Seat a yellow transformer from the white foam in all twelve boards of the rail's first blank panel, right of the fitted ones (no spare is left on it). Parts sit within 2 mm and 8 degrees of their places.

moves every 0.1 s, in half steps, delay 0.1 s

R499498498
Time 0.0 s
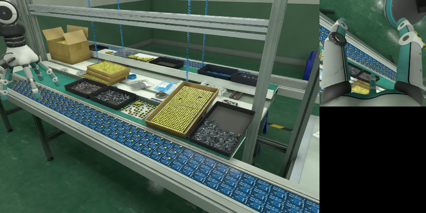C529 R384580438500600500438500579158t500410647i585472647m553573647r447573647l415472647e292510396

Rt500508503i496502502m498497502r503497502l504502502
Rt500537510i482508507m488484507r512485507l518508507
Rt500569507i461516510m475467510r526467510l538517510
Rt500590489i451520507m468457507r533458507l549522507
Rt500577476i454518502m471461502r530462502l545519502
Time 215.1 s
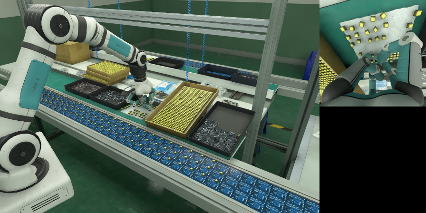C529 R482635496509599509519490598029t500528600i526491609m507510647r484521608l489496647e425524417

Rt500500499
Rt500499500
hold
Rm500499500
Rt500500499
hold
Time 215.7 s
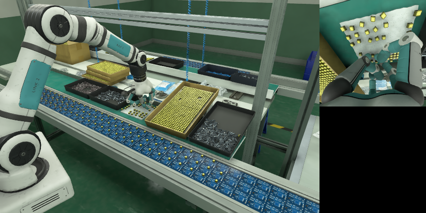C529 R482635496509599509519490598028t500526600i526491609m507510647r484521608l489496647e425524417

Rt500501498l501501500
hold
Rt500501500
hold
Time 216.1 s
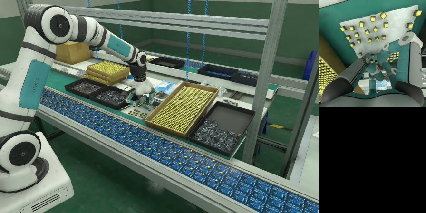C529 R482635496509599509519490598028t500527599i526491609m507510647r484521608l489496647e425524417

hold
Rt500499501
Rm499500500
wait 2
Rt500500499
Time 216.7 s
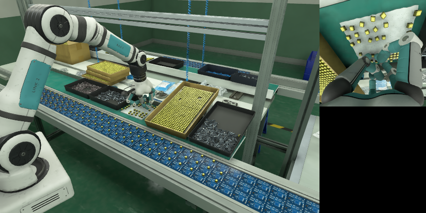C529 R482634496509599509519490598028t500527600i526491609m507510647r484521608l489496647e425524417

hold
Rt500501499
hold
Rt500501500
hold
Rt500499501
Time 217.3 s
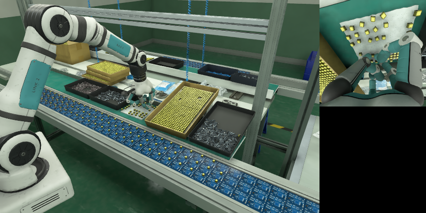C529 R482634496509599509519490598029t500528599i526491609m507510647r484521608l489496647e425524417

R499492498
R499486498
R499476498
R499470498t500500499
R499468498
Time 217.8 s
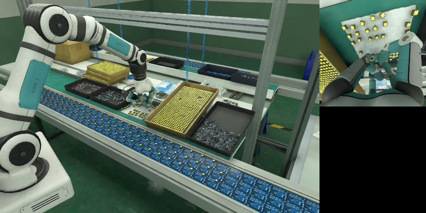C529 R482632496509599509519490598028t500527600i526491609m507510647r484521608l489496647e424523416

R499472498t500501499
hold
R501494498t500501500
hold
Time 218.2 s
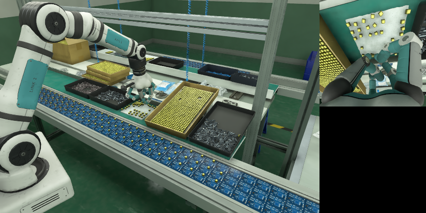C529 R482627496509599509519490598029t500528599i526491609m507510647r484521608l489496647e423522414

Rt500499501
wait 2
R497488490499498498500
R496480478499496498500t500500499
R493482448500496500500
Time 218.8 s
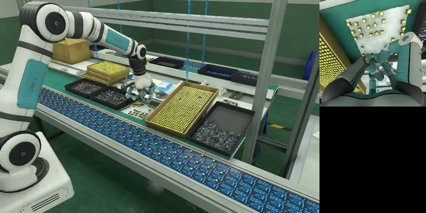C529 R482627495509599508519490598028t500527600i526491609m507510647r484521608l489496647e423522414

R489490420501496502500
R489492402500496500500t500501500
R488496393500496500500
R496498391500496500500
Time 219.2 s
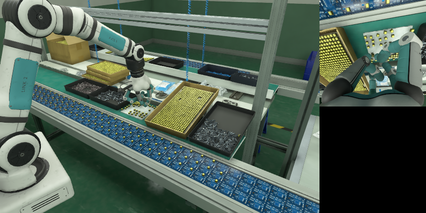C529 R480624480509599509516490598028t500527599i526491609m507510647r484521608l489497647e418516403

R507500393498496501500t500499501
R524500396498496501500
R540500401498496501500
R557500409500496500500
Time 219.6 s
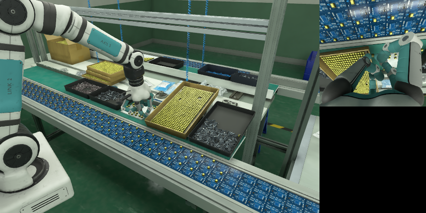C529 R482624458509599509513490599028t500527600i526491609m507510647r484521608l489497647e413512391

R569502416500496500500t500500499
R577502424498496501500
R583502429498496499500
R583502431499496498500t500501500
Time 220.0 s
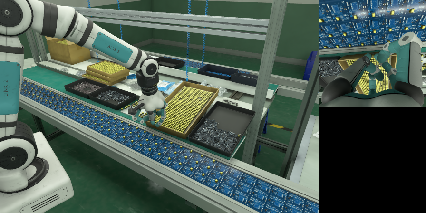C529 R496625440508599510509490599028t500527599i526491609m507510647r484521608l489497647e416512388

R583502431499496498500
R583502431498496499500
R584502433498496499500t500499501
R584502433500496500500
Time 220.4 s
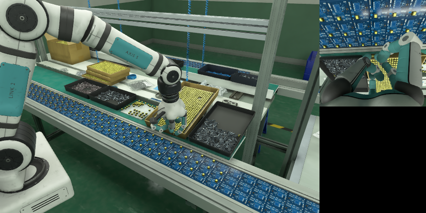C529 R515625426508599510506490599029t500528599i526491609m507510647r484521608l489497647e427515388

R583500431500496500500
R581500431499496498500
R582502433499496498500t500500499
R584506433499496498500
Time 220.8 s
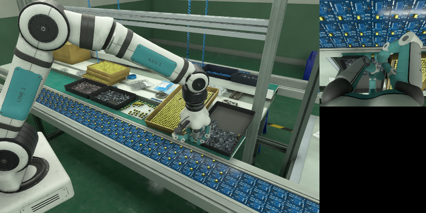C529 R533626412507599510503490599028t500527600i526491609m507510647r484521608l489497647e439520385

R582510433499496498500t500501498
R573518439499496498500t500501499
R559528449t500501500
R534534470499498498500
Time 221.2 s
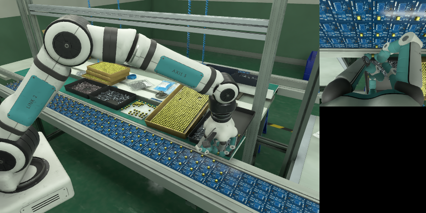C529 R551629399507599510500490599028t500527598i526491609m507510647r484521608l489497647e452529382

R510532489499498498500t500499501
R499524498499498498500
R498516501
R498510501
